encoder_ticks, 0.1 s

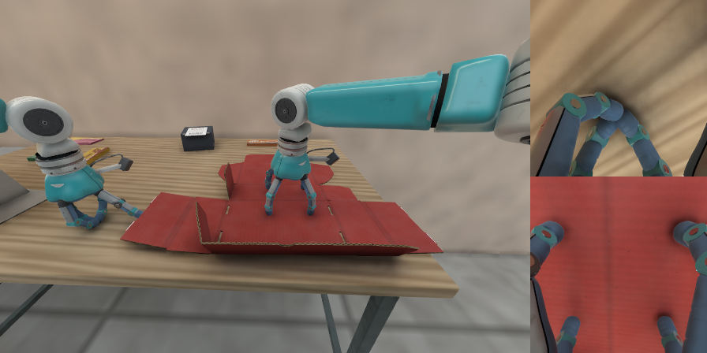R joints 68 15 -65 56 61 -79 -81, 558 -69 800, 12 -1 -99, -68 73 -8, 113, tips 0 -63 123, 63 0 123, 0 64 123, -63 0 123. L joints 65 58 -84 82 -94 64 -54, 499 344 785, 1 -1 -100, -3 -100 1, 94, tips 0 101 104, 5 0 116, 0 -7 116, -5 0 116. Torso joints 445. Base. Head -2 28. Camera 166 -3 1066, 88 -3 -47, -3 -100 0
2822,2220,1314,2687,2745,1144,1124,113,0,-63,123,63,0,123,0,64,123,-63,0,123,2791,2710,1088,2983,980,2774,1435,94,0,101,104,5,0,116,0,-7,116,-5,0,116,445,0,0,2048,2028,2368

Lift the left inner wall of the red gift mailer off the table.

2808,2222,1303,2696,2725,1167,1140,112,0,-63,123,59,0,125,0,62,124,-63,0,123,2785,2713,1099,2980,999,2766,1419,79,0,102,102,-8,0,106,0,6,107,8,0,107,444,0,0,2048,2028,2368
